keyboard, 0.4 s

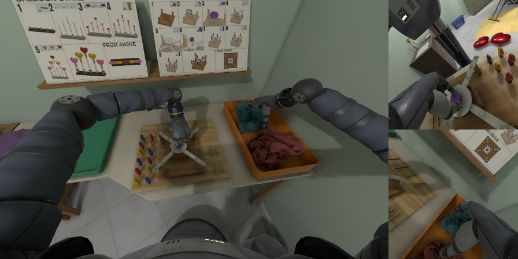R 286 412 435, -1 100 0, -32 0 95, 92, tips 15 -7 124, 24 101 125, 6 100 125, -10 40 66, -21 40 60. L -74 503 349, 0 100 0, -25 0 97, 10, tips 18 -29 124, 15 -65 125, 6 -45 63, -10 -43 56, -22 -41 51. Base. Head 0 49. Camera 632, 0 75 66, 100 0 0

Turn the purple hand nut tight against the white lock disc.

L> e6 x10
